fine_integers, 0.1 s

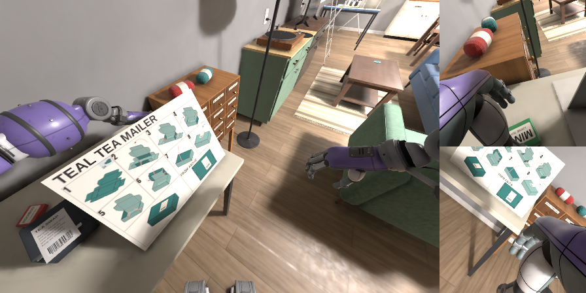R 362 -296 143, 0 0 -100, 50 87 0, 50, tips 15 14 124, 21 79 125, 4 79 125, -12 80 122. L 603 277 80, -7 -21 -97, -95 30 0, 70, tips 15 -4 124, 21 -89 125, 4 -89 125, -12 -90 122. Base. Head 0 50. Camera 167 0 519, 64 0 -77, 0 -100 0
36159,-29561,14278,-8086,-30346,-10,5033,1539,1414,12410,2062,7946,12516,422,7948,12515,-1216,7959,12152,60273,27715,8032,17412,-23843,1996,7002,1467,-418,12428,2102,-8906,12511,361,-8936,12489,-1234,-8984,12173,0,0,0,-7,8717

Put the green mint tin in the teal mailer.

36158,-29556,14276,-8084,-30345,-10,5063,1518,1365,12408,2060,7949,12513,425,7964,12518,-1213,7963,12149,60473,27714,7432,17407,-23843,1998,6768,1467,-718,12428,2102,-8706,12511,361,-8836,12489,-1234,-8784,12173,-6,11,1,-3,8717
